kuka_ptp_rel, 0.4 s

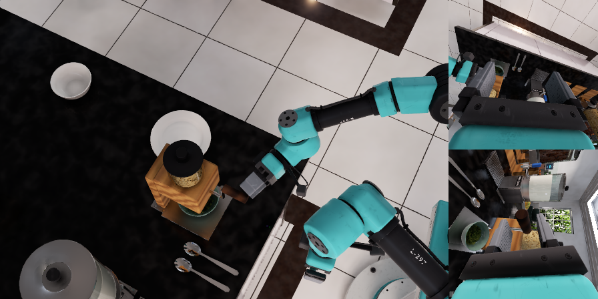R joints -16 34 85 77 33 -24, 700 35 297, 49 83 -25, 5 25 97, 47. L joints -30 12 80 -17 98 29, 493 195 490, 0 0 -100, 0 100 0, 94. Camera 554 505 1648, 16 -38 -91, -95 -32 -4

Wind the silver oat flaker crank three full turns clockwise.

R: PTP_REL {A1 -1.79, A2 4.04, A3 -4.45, A4 -0.23, A5 -1.45, A6 1.15}
R: GRIP(42.6)
L: PTP_REL {A1 -0.06, A2 -0.03, A3 0.03, A4 -0.01, A5 0.01, A6 0.05}
